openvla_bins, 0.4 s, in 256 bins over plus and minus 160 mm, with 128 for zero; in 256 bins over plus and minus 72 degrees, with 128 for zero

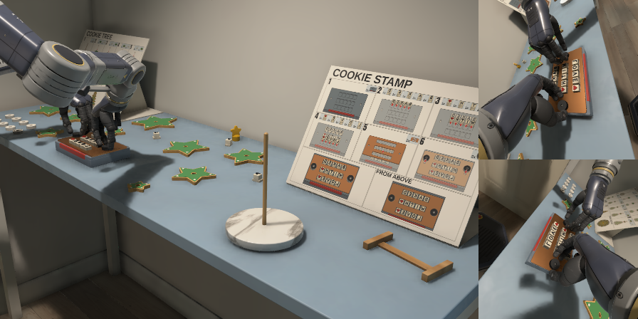R -349 -44 1344, 0 94 33, -65 -25 72, 29, tips 15 25 125, 24 68 126, 6 69 126, -10 40 66, -22 39 59. L -461 -84 1452, -1 94 34, -94 -12 31, 28, tips 16 -25 125, 24 -68 126, 7 -69 126, -10 -40 66, -21 -40 59. Base. Camera 473, 0 -94 -34

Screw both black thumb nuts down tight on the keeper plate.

128 128 128 128 60 103 77 128 128 128 128 128 128 128 128 128 128 128 128 128 128 128 127 128 129 129 60 103 75 128 128 128 128 128 128 128 128 128 128 128 128 128 128 129 128 128 128
